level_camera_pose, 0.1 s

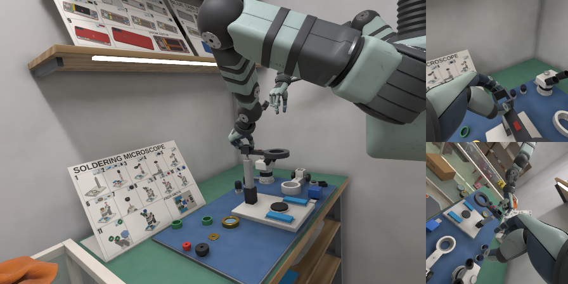R 267 75 974, 0 100 0, -71 0 -70, 27, tips 13 12 104, 13 66 105, 5 36 62, -8 34 55. L 100 176 832, 39 80 46, 77 0 -64, 28, tips 13 -19 104, 19 -59 105, 5 -59 105, -8 -36 46. Base. Camera 420, -2 18 98, 99 11 0
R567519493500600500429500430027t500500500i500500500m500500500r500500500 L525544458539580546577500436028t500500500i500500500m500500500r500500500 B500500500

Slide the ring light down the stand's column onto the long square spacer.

L525547458539580546577499436014t504472490i499514496m499513495
